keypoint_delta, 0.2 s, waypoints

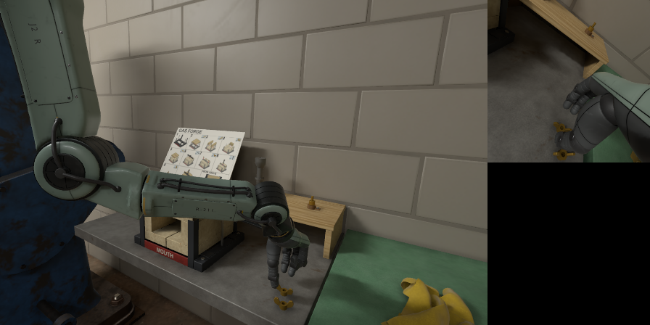R 114 390 573, -1 100 1, 61 -1 79, 48, tips 19 23 149, 31 90 150, 9 89 150, -14 48 80. Base. Camera 1222, 1 17 98, 100 -4 0

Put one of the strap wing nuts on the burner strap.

R506509495499501493505501500t500500500i500501500m500500500r500500499 B500500500
